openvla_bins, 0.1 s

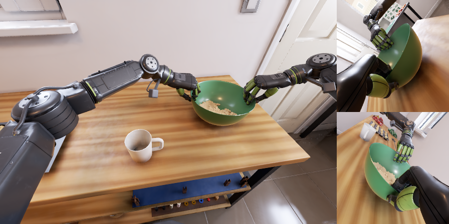R 326 -41 550, -33 67 67, -94 -31 -16, 0, tips 15 40 123, 21 52 126, 4 53 125, -12 55 121, -28 62 109. L 95 -55 570, 35 52 78, -94 17 30, 0, tips 15 -42 124, 22 -54 126, 3 -54 125, -12 -58 121, -27 -63 110. Base. Head -9 43. Camera 435, 0 -73 -68

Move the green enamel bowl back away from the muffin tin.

128 130 130 128 128 128 0 128 128 128 128 128 128 128 128 128 128 128 128 128 128 128 128 131 130 128 128 128 1 128 128 128 128 128 128 128 128 128 128 128 128 128 128 128 128 128 128 128 128
